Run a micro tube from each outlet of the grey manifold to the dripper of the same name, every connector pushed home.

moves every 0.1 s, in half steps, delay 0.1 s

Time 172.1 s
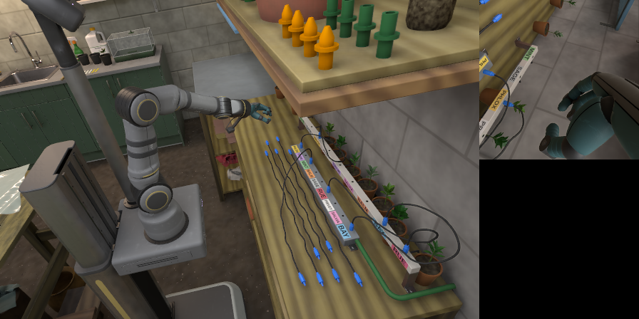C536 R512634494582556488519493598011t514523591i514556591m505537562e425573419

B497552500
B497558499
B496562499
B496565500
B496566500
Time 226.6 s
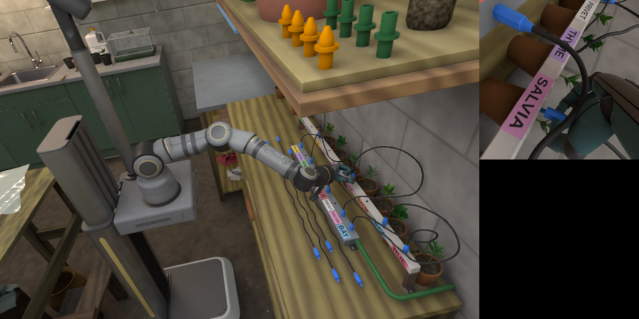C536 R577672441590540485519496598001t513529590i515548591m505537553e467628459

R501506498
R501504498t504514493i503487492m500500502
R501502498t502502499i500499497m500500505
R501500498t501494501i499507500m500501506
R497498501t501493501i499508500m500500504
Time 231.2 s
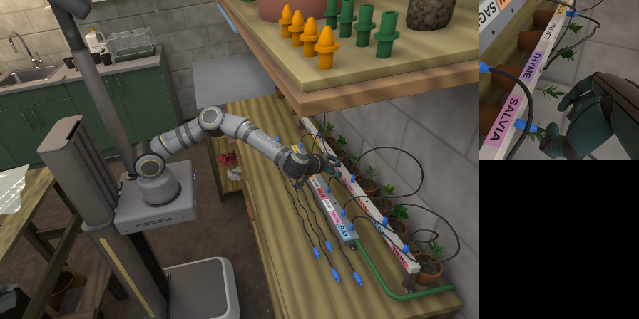C536 R563662441579560489522489597010t514523591i514556592m506537563e463616465

R412446437508544517500e445430544
R417452425508546514500
R423458415508548514500
R432466404508548514500
R441476398508548514500
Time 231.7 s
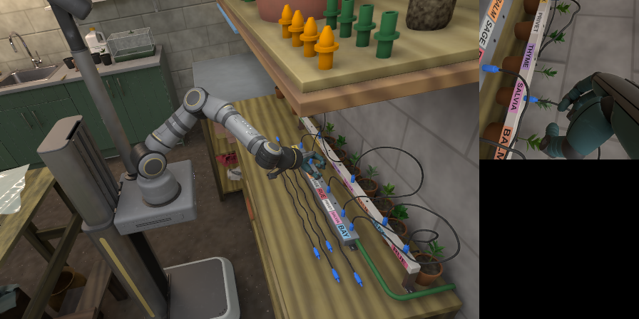C536 R546653428566569470551487585010t514523591i514556592m506537563e453602473

R452488391508546514500e496488491
R461502387508546514500
R472526389507546516500
R479548396508548514500
R486572412506548513500
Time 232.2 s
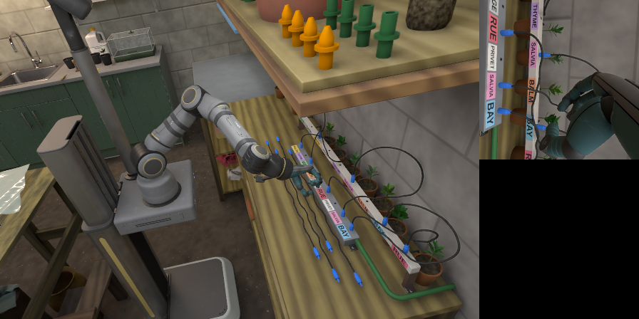C536 R536653406547577456577489563010t514523591i514556592m506537563e452599470

R493592428506548513500e534548490
R499606445506546513500e535558496
R503614457506546513500e534562498
R505614465506546513500e533564497
R506612471506544513500
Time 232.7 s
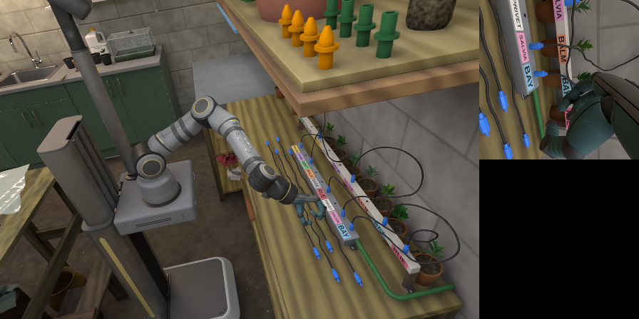C536 R534672392524582448593495535010t514523591i514556592m506537563e459608468

R506598475505538510500
R504580482505528508500
R503552488502518504500
hold
hold
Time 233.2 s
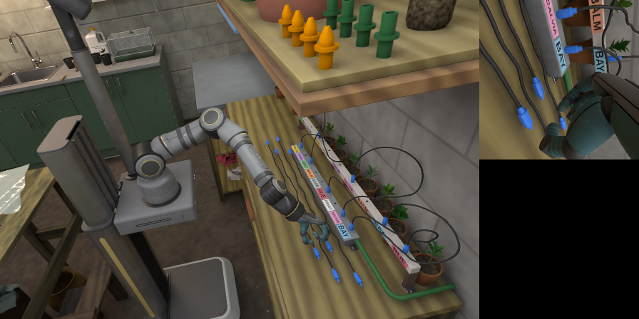C536 R535689388507585448599500514010t514523591i514556592m506537563e463618465

hold
hold
R499510483500496500500
R496524465500494500500
R495538450500494500500
R495546450500494500500
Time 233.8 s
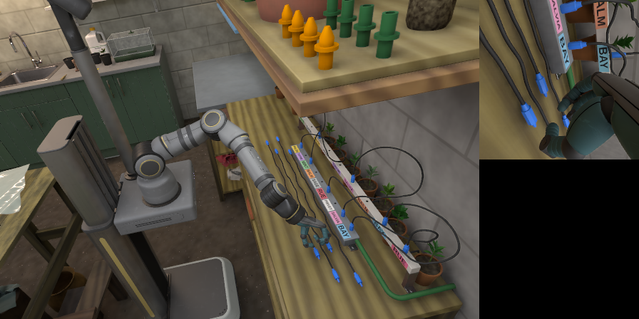C536 R534691386508585448599500514010t514523591i514556592m506537563e464620463

R496544460e514542469
R497540477500496500500e511536479
R504528498
R508516514
R508508529
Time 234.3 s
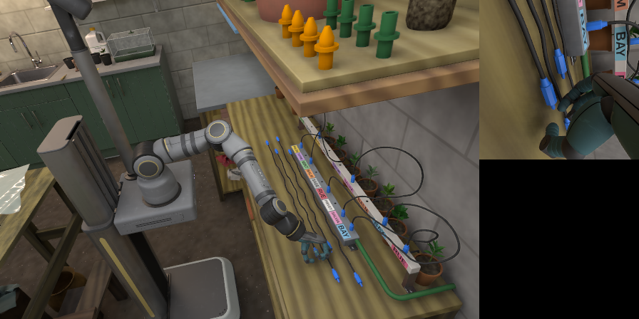C536 R534700379509585448598500517010t514523591i514556592m506537563e467627458

R508502537
R504500540
R499500537
R498500527
hold
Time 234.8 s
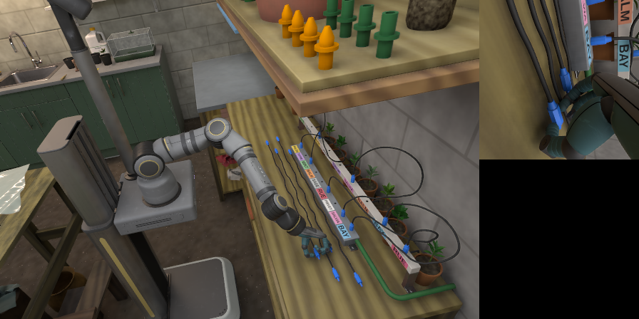C536 R535701386509585448598500518010t514523591i514556592m506537563e466626462

hold
hold
hold
R498500499498500499500t500503500i500497500
Rt501505500i501495500
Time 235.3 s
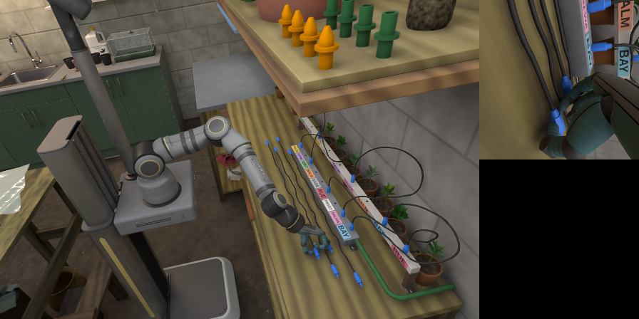C536 R535701388509585448598500517010t514523591i514556592m506537563e466625463

Ri501495500
Ri501495500
Ri501494500
R501500498t500497499i500499499
Rt500506496i501491495m500500498
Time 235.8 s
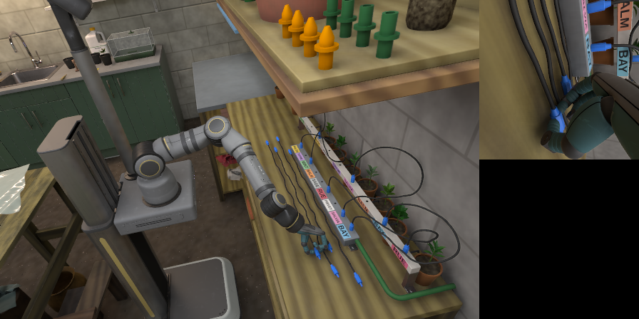C536 R535700388510585448598499518003t515527591i515550593m506537563e466625464

R501498498t501515492i503485490m500500497
R498480499503502499500t502520489i504482488
R497460501507506497500i504482488m500500497
R492438509519512493500m500500497e488452504
R486428519529518487500e480436506
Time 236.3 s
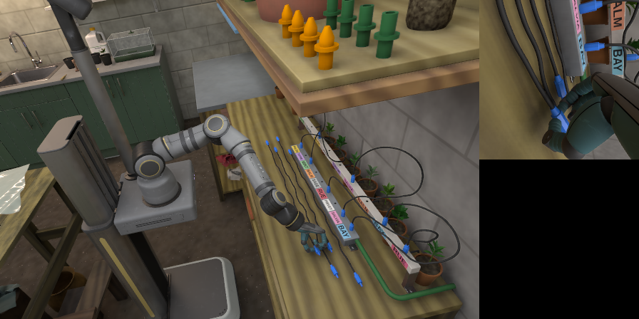C536 R535697388510586449599498516001t514529589i515548591m506537559e465623464

R476428532537522483500m500500497e472426511
R468434544540522480500e466422514
R462444554540524480500e459424522
R460452562542524481500m500500498e455428524
R461460568542524481500e452434525
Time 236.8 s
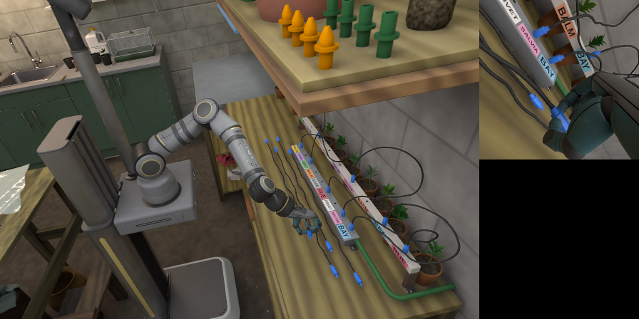C536 R529684396515594470599484499001t514529589i515548591m506537555e460610466

R460468572542524481500e450438524
R466476575542524481500m500501498e450444524
R468482579542524481500e450450524
R473488582542524481500e453460523
R476494584542524481500
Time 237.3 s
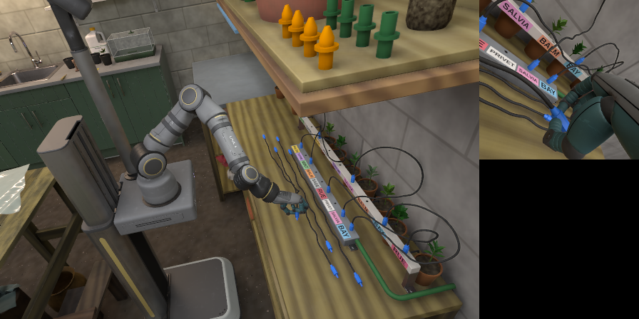C536 R523678412526596494593474476001t514529589i515548591m506538553e450597471

R484498584542524481500
R493502585543524480500
R507504584543524480500
R521506581540524480500
R537506574540524480500e497514528
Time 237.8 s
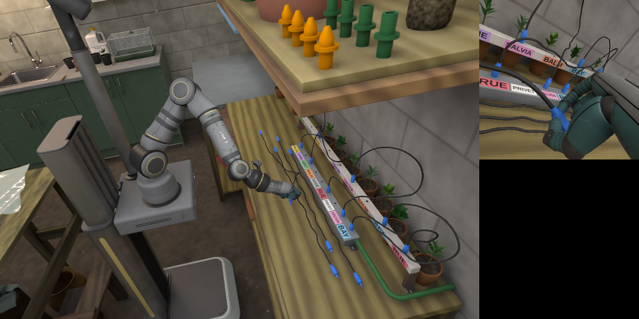C536 R522678430540590516583471453001t514529589i515548591m506538552e443592476

R550506568540524480500e507524528
R559508560542524481500e515530521
R567510555542524481500
R569510552543524480500
R570512550541524478500
